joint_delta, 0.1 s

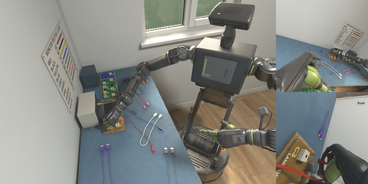R joints 22 59 -32 88 12 -40 -3, 563 -512 51, 34 -70 -63, 90 44 0, 1, tips 18 34 106, 19 57 109, 6 45 63, -10 43 55, -22 42 50. L joints 67 53 -60 100 126 -55 18, 448 81 288, -49 -71 -50, -82 57 0, 72, tips 15 12 123, 15 -106 124, 6 -43 75, -10 -40 66, -22 -39 60. Torso joints 426. Base. Camera 976 112 898, -60 -47 -65, -56 83 -9

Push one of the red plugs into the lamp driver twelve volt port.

R472487520510422503532499t501508496i501492495m500499501r500500500l500500500 L500500500500500500500501t500500500i500500500m500500500r500500500l500500500 B500500500
